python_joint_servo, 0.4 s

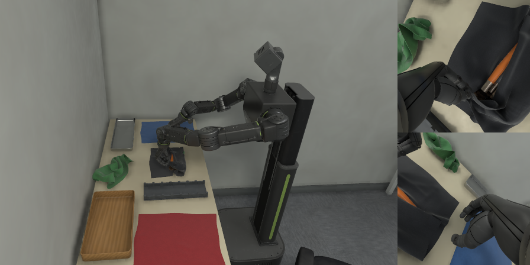R joints 19 46 -29 117 27 -76 40, 498 -241 93, 0 0 -100, 100 0 0, 35, tips 13 16 104, 17 63 105, 4 64 105, -10 64 102, -23 66 92. L joints 77 0 -102 51 84 -68 33, 547 -27 51, -50 19 -85, -79 29 53, 0, tips 13 -37 104, 19 -42 106, 3 -36 104, -10 -38 102, -23 -40 92. Torso joints 737. Base. Camera 636 1297 1069, -16 -84 -52, -99 14 7
right.servo_j([0.326, 0.799, -0.506, 2.047, 0.465, -1.332, 0.703])
right.gripper.move(0.035)
right.move_thumb(0.013, 0.016, 0.104)
right.move_index(0.017, 0.063, 0.105)
right.move_middle(0.004, 0.064, 0.105)
right.move_ring(-0.010, 0.064, 0.102)
right.move_little(-0.023, 0.066, 0.092)
left.servo_j([1.345, 0.006, -1.783, 0.894, 1.472, -1.195, 0.578])
left.gripper.move(0.000)
left.move_thumb(0.013, -0.037, 0.104)
left.move_index(0.019, -0.042, 0.106)
left.move_middle(0.003, -0.036, 0.104)
left.move_ring(-0.010, -0.038, 0.102)
left.move_little(-0.023, -0.040, 0.092)
torso.move(0.737)
base.move(0.000, 0.000, 0.000)

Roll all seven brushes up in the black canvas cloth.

right.gripper.move(0.036)
right.move_thumb(0.013, 0.015, 0.104)
right.move_little(-0.023, 0.067, 0.092)
left.servo_j([1.349, 0.058, -1.784, 0.955, 1.451, -1.192, 0.702])
left.move_thumb(0.017, -0.065, 0.088)
left.move_index(0.015, -0.024, 0.096)
left.move_middle(0.004, -0.029, 0.101)
left.move_ring(-0.010, -0.039, 0.102)
